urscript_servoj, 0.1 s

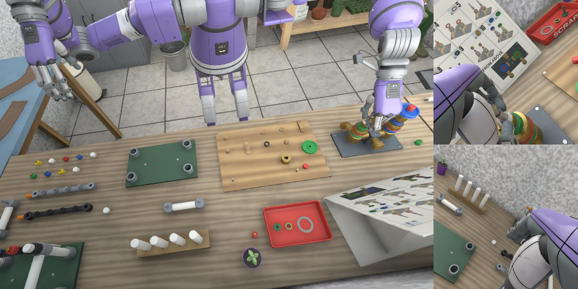R joints 5 70 77 124 91 -111 15, 295 -437 317, 0 0 -100, 100 0 0, 96, tips 15 -12 123, 21 106 124, 4 106 125, -13 107 122. L joints 124 92 -107 114 76 -47 17, 457 388 110, 1 0 -100, -98 18 -1, 8, tips 18 -30 107, 18 -62 108, 6 -45 62, -10 -43 55. Torso joints 441. Base. Camera 791 -78 663, -53 -1 -85, 14 99 -9
servoj([0.0795, 1.2166, 1.3432, 2.1634, 1.5903, -1.9359, 0.2674]) # right
rq_move(0) # right
set_thumb([0.015, -0.012, 0.123]) # right
set_index([0.021, 0.106, 0.124]) # right
set_middle([0.004, 0.106, 0.125]) # right
set_ring([-0.013, 0.107, 0.122]) # right
servoj([2.1656, 1.6005, -1.8708, 1.9957, 1.3260, -0.8153, 0.2964]) # left
rq_move(233) # left
set_thumb([0.018, -0.030, 0.107]) # left
set_index([0.018, -0.062, 0.108]) # left
set_middle([0.006, -0.045, 0.062]) # left
set_ring([-0.010, -0.043, 0.055]) # left
set_torso([0.441])
set_base([0.000, 0.000, 0.0000])

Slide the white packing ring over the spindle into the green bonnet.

servoj([2.1835, 1.6063, -1.8391, 2.0044, 1.3502, -0.8599, 0.2867]) # left
rq_move(222) # left
set_thumb([0.018, -0.027, 0.107]) # left
set_index([0.018, -0.065, 0.108]) # left
set_base([0.000, 0.000, 0.0001])
